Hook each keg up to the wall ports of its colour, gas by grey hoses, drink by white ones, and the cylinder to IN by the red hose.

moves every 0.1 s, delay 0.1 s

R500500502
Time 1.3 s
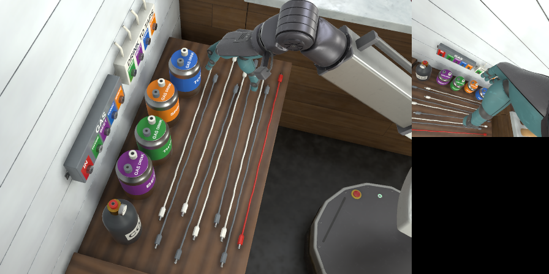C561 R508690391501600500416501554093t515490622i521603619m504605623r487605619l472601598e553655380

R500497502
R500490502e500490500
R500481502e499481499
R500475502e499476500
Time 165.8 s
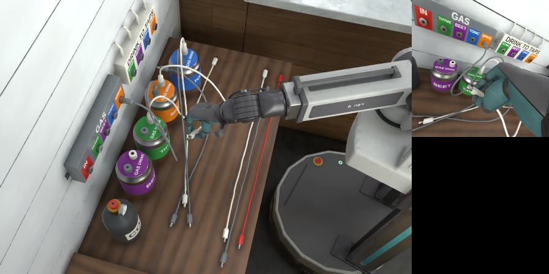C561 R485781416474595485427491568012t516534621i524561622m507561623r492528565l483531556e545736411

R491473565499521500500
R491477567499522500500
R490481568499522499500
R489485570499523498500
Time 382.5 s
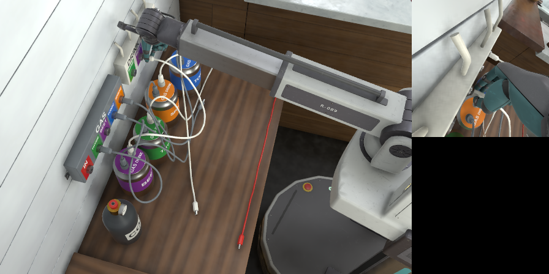C561 R448775478475595481527526593012t512532622i523558622m506560622r492528565l483531556e479723451

R501500500r499500500l500500499
R503500500i500501500m500501500r500500499l499500500
R509501498t500499500m500501500r500500499l500500501
R514502496t500497500i500502501m500503500l500500501
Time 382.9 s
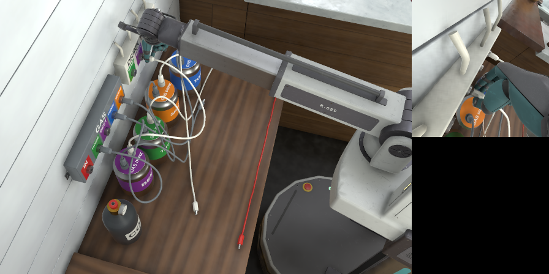C561 R449776477475595481526526593016t513531622i523560622m506562623r492528565l483531556e481723450

R511502496t500496500i500504501m500504500
Rt500498500m500502500
Ri500501500
Rt501501500i500502500m500501500r500500504l500501504
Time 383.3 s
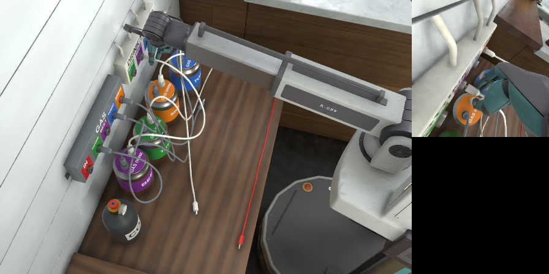C561 R452776476475595481526526593022t512528622i523564623m506565623r492528565l483531556e484724449

Rt502501500r500502509l500500506
R501501502t502501500l500500507
R501502502r499502508l500500510
Rt501501500l500501508
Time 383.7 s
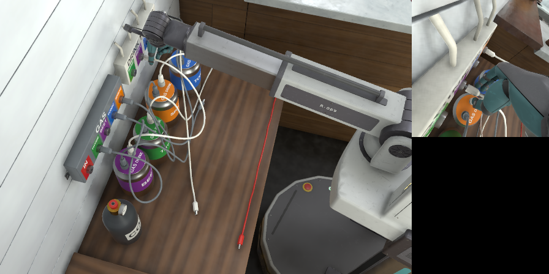C561 R452777476475595481526526593022t514529622i523566623m506566623r492530574l483531564e484724449

Rl500500502
Rr500501501l500501502
Rl500501502
Rt500502500i500498500m501498500l500501503
Rt500505500i500495499m501495500
Rt500505500i500494499m500495500
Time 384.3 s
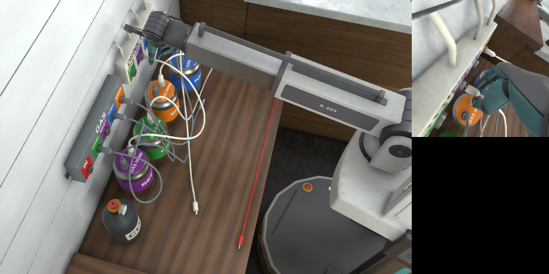C561 R452777476475595481526526593021t515530622i523565623m506566623r491532578l482532569e484724449

Rt500505500m500495500
Rt500499500m500495500
Ri500503501m500495500
Rm500495500
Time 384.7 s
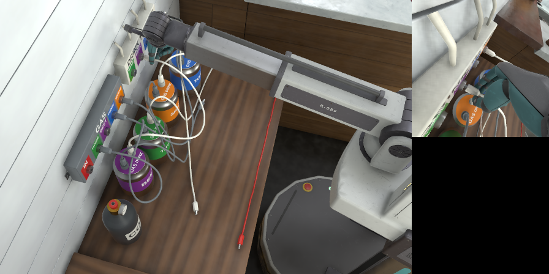C561 R452777476475595481526526593013t514532623i523561622m507558623r491532578l482532570e484724449

Rm500495500
Rm500494500
Rm500494500
Rm500493499
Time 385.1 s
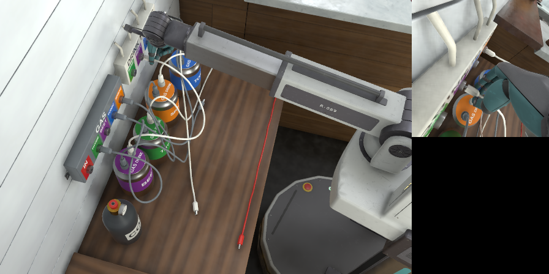C561 R452777476475595481526526593014t514530623i523564623m507553624r491532578l482532570e484724449

Rt502517494i499491498m499492495r500499498l500500499
Rt504528489i498486496m498488492r500499496l501499496
hold
Rt505529487i499489497m498485492r500499496l502499496
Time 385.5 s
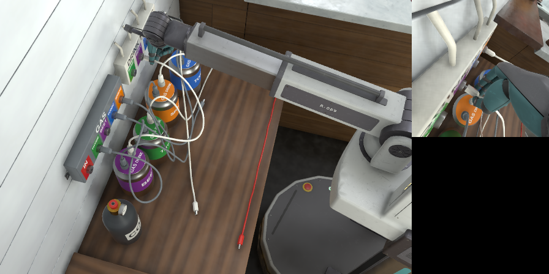C561 R452777476475595481526526593007t514533622i523558622m507552623r491531576l482532567e484724449

Rt506533483i498487495m498483490r500499496l501500496
Rt507536480i498484494m498481488r500499496l501500496
Rm498480488r500499496l501499496
Rt507539478i497482493m498479487r500499496l501500496
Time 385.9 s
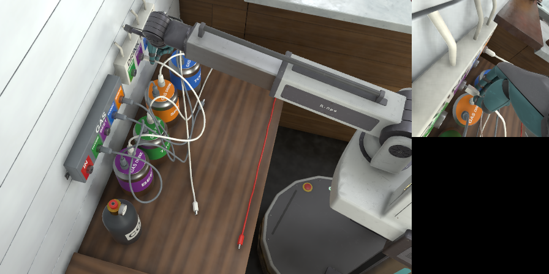C561 R452777476475595481526526593006t513534621i524558622m506552623r492530572l483531562e484724449

Rt508542474i496480492m498477485r500499496
R499500502t509545470i495478491m497474483r500499496l500500498
R498499502i498477490r500500496l500500498
R497499503r500500496
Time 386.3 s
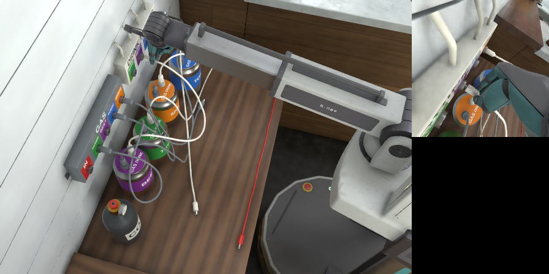C561 R452777476475595481526526593005t513534622i521558622m506551623r492529568l484531558e484724449

R494499503t509546469i496476490m497474483r500500496
R492499503t510547469m496473483
R490499503t510547468i495476489m496473482r500500497
R488499503t510549468i495476489m496473482
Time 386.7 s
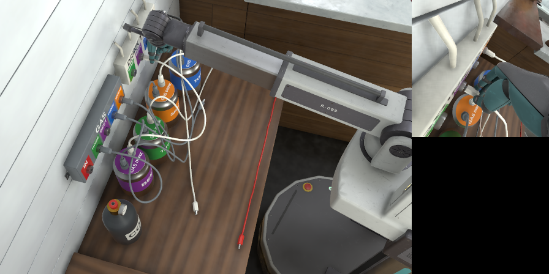C561 R452776477475595481526526593005t513534622i523556622m506550624r492529565l483531556e482724450

R488500503
R488500503
R489500503
R491500503
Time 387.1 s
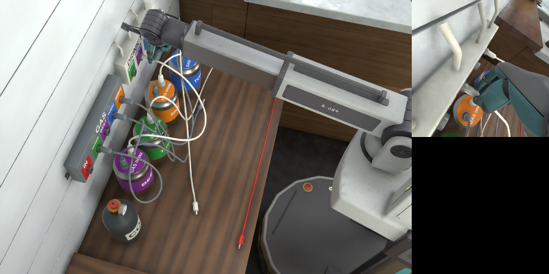C561 R451776477476595480527526593005t513533622i524556622m506550624r492529564l483531556e481724451

R495500502
R497500501
R497500501
hold
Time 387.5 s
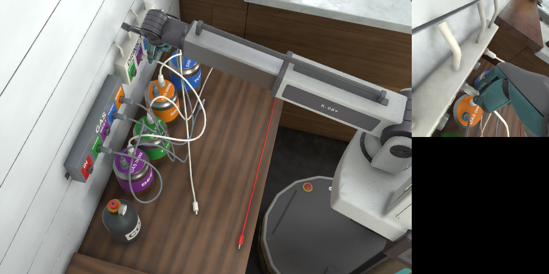C561 R451776477475595480526526593005t513533622i524556622m506550624r492529564l483531556e482723450

hold
hold
Rt508545473i495479491m497478485r500501500l500500502
Rt504525489i498493497m499495494r500500503l501499505
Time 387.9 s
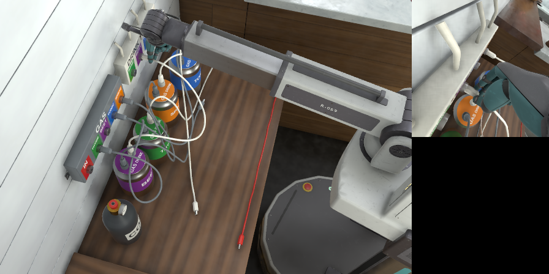C561 R451776477475595480526526593005t513533622i524556622m506550624r492529564l483531556e482723450

Rt502501498i500507501m500513499r499502510l500500508
Rt502493500i501511501m500518500r499501508l499502512
Rt503491500i500512501m500518500l499502510
Rt504492501i499508501m500510500r500501503
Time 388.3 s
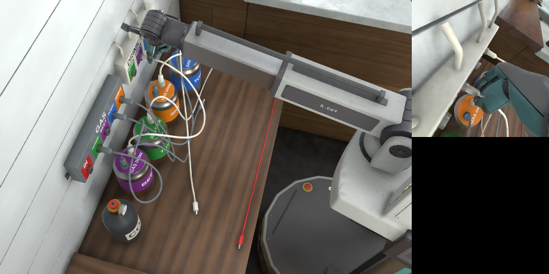C561 R450776477475595481526526593020t514530622i525565623m506564623r491530574l483531566e481723450

Rt501497500i499502500m500502499r500501503
Rm500498500
Rt499501500l500501502
Rt499501500
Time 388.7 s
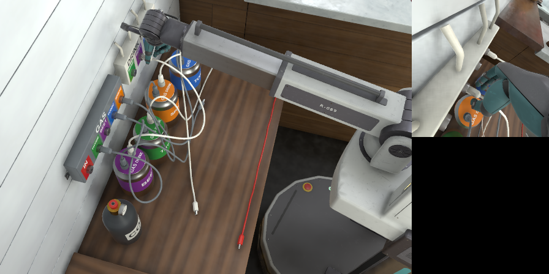C561 R450776477475595481526526593029t516525622i524569623m506569623r491531578l482532570e481723450

R503496501500500501500
R506490502501500502500
R514479497501500503500
R524468487502498505500
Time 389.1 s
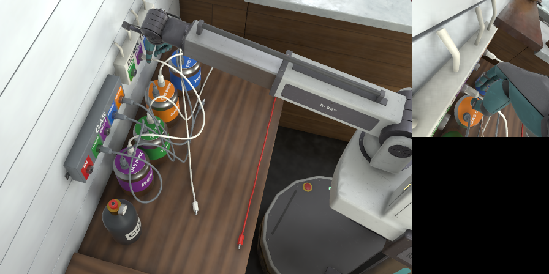C561 R451773477473595482526526593028t515526622i524569623m506568623r491531578l482533570e486720449

R532464472502494506500
R534467458502490507500
R528478446501486506500
R520489438500482504500
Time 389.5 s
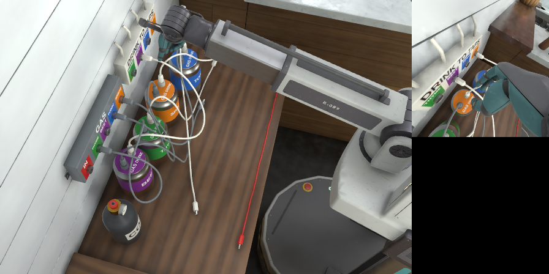C561 R464759463466592481514524596028t515526622i524569623m506568623r491531578l482533570e506711434

R514497434500479503500
R511502433500477502500
R509504432500476502500
R508504432501475502500
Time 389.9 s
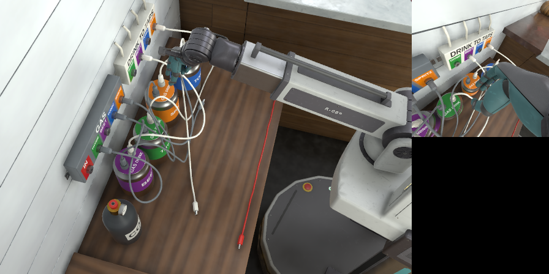C561 R470757434469591472483523596028t515526622i524569623m506568623r491531578l482533570e518712414

R509504432501473503500
R509504432501472503500
R508505433501471504500
R507505432502470504500
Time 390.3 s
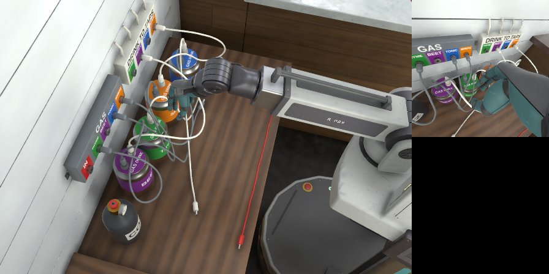C561 R474759404478591465447519583028t515526622i524569623m506568623r491531578l482533570e528715397

R504505432502470504500
R500506431502470505500
R498510433502470505500
R500517436503470504500
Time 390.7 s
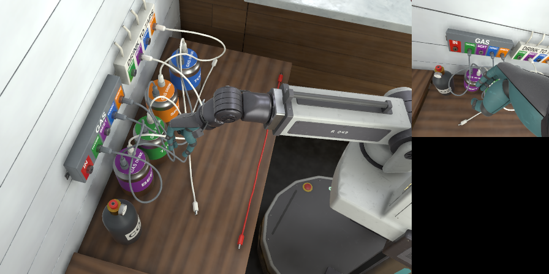C561 R476761375488592462416511553028t515526622i524569623m506568623r491531578l482533570e531719382

R501534456503474502500
R501554485503480500500
R502566506503484498500
R505570513504485498500
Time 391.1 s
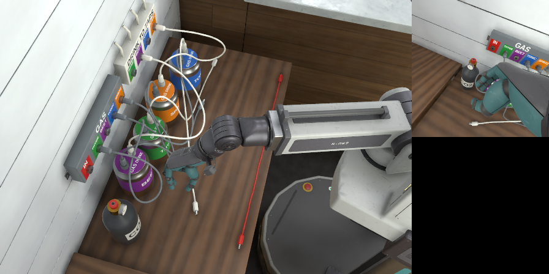C561 R477779361499593464403507522028t515526622i524569623m506568623r491531578l482533570e530735380

R509569513504486499500
R512568513504487500500
R514567515504488500500
R516565518505488501500
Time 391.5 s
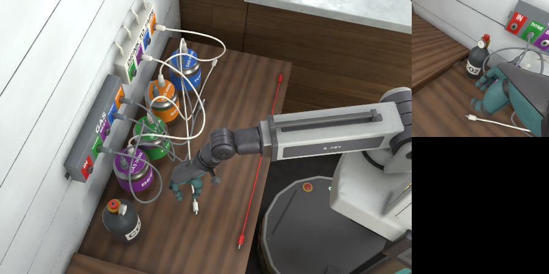C561 R482808366507595470400507502028t515526622i524569623m506568623r491531578l482533570e531757386

R515558521505490503500
R512549524505492504500
R506536521504495503500
R501523514503497502500
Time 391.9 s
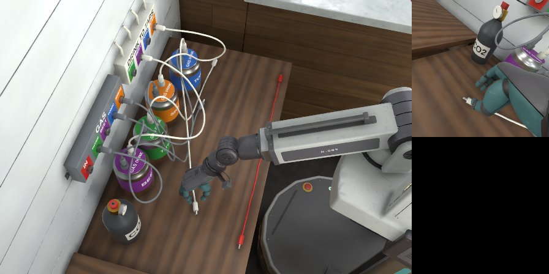C561 R487832374506597477401503489028t515526622i524569623m506568623r491531578l482533570e535775393

R498511507502498501500
hold
hold
R500500501
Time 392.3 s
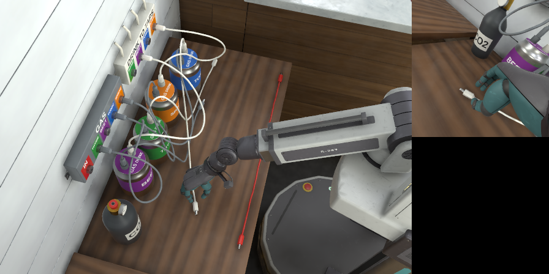C561 R487836377505598480401502487028t515526622i524569623m506568623r491531578l482533570e534777394

R500500501
R500501500
R499505498500501500500
R498510496500502500500
R498517494500502500500
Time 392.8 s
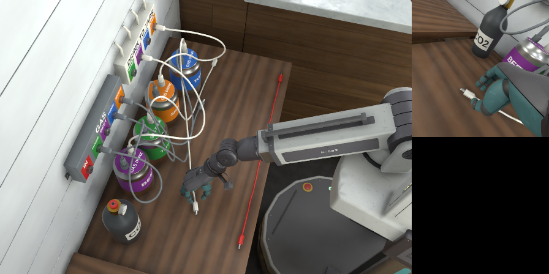C561 R487838376505598480401502488028t515526622i524569623m506568623r491531578l482533570e534779392

R498521493500502500500
R498519495
R499515498
R499510500
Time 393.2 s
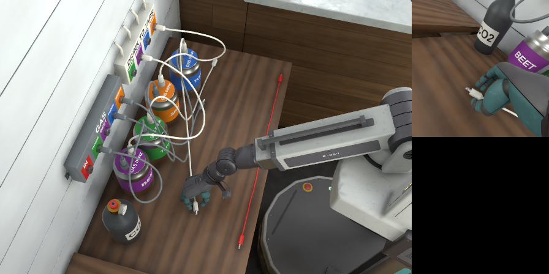C561 R486846373504598480401502490028t515526622i524569623m506568623r491531578l482533570e533785390

R500506501
hold
hold
R500502501i500501500
R500502501500501500500t500504500i500498500m500497500
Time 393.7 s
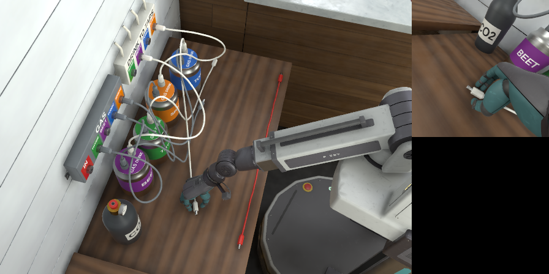C561 R486847373504598480401502490028t515526622i524569623m506568623r491531578l482533570e533787390

R500502502500502500500t500505500i500497500m500496500
Rt500505500m500496500
Rt500504500i500496500m500495500
R500502501499500499500t500504500i500496500
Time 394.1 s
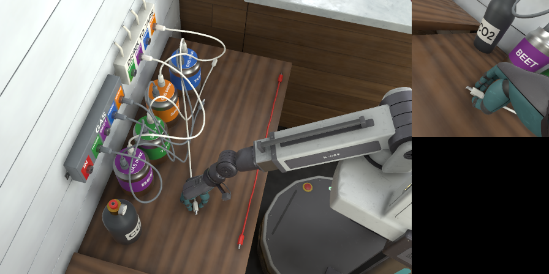C561 R486847373503598480400501492020t515531622i524566623m507566623r491531578l482533570e533787390

Rt500504500i500496500m499495500
R501502501t500504500i500496500m499495500
Rt500499500i500501500m499495500
Ri500501500m500494500
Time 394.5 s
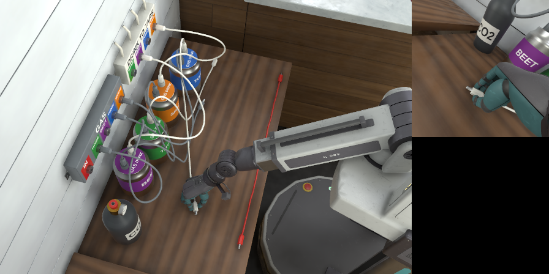C561 R486847373503598480400501492015t515533622i524563623m506564623r491531578l482533570e533787390

Rt501508497i499496499m500496498r500500499l501500499
Rt502517494i499490498m499492496r500499496l501499496
Rt503524490i498487497m499489495l502499496
Rt502521491m499489495r500499496l502499496
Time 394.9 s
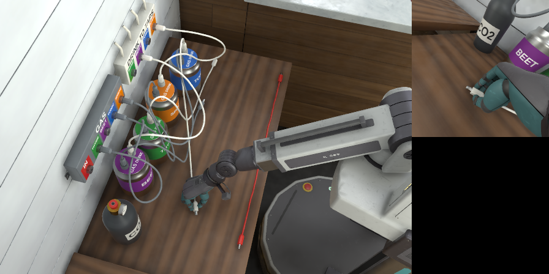C561 R486847373503598480400501492012t515535622i524562623m506562622r491531576l482532568e533787390

R501500502499501499500r500499496l502500496
R501494504498502499500t503521491r500499496l501499496
R503487511496506497500t503520492i499490497m499490496r500499496l501499496
R506478523492512494500t502515494i499493498m499493497r500499496l500499496
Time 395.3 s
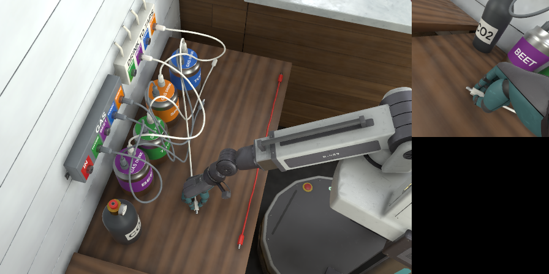C561 R487845375504597477400503496011t515535622i523561623m506561622r492529572l484531562e534785392

R509476534489518492500r500499496
R511482542488521490500t503516493m500492497r500499496l500500497
R513490548487522488500t503519493i499491498m500491497r500499496
R514495551487523488500t503521491i499490497m500490496r500500496
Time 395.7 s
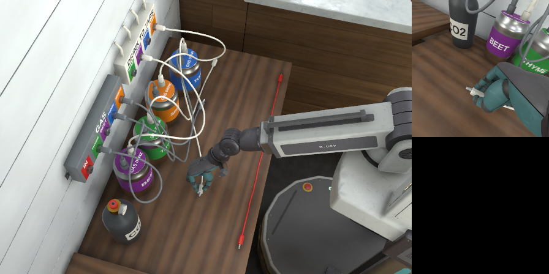C561 R492837391508590458404519522012t514535622i523561623m506562623r492528567l483530558e537777405

R515497554488524488500t503522491l500501499
R515496556490525489500i498489497m499489495r500500497
R514492558492524490500r500500497
R512487558494523492500
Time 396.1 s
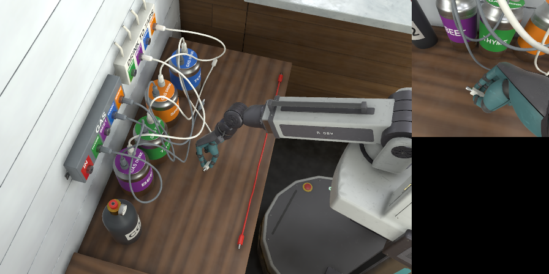C561 R498834413503581442422538549011t515535622i524561623m506562623r492528565l483531556e542775423

R509482557497521493500
R506477555500519494500
R503473552501518495500
R500470550503517497500
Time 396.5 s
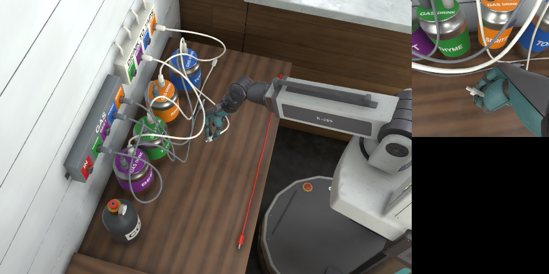C561 R501825435492579440442545568011t515535622i523561623m506562623r492528564l483531556e544766437

R497466549504516497500
R494463546505515497500
R491461544505514498500
R489460541506514498500
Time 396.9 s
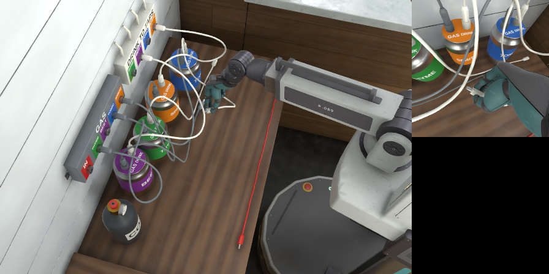C561 R499809455482583447461543581011t515535622i523561623m506562623r492528564l483531556e542753446

R486458539506514498500
R482457536506513498500
R478457534506513497500
R475458532507514497500
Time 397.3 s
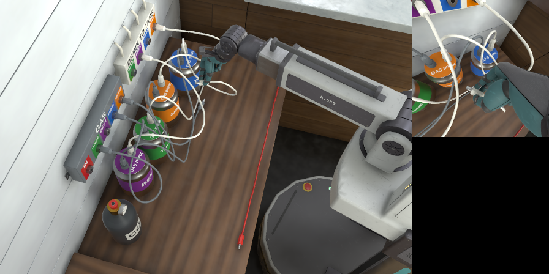C561 R492792471476588459479537591011t515535622i523561623m506562623r492528564l483531556e533738453

R472459531507515497500
R469461529507516497500
R465465527507517496500
R463473523508518495500
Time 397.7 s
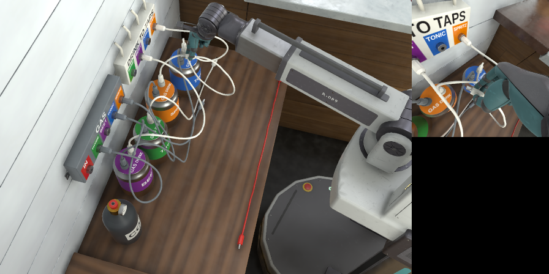C561 R481777483473592472500529596011t515535622i523561623m506562623r492528564l483531556e521727456

R467483518508518494500
R476495510506514495500
R486501505504509496500
R495502502502504498500
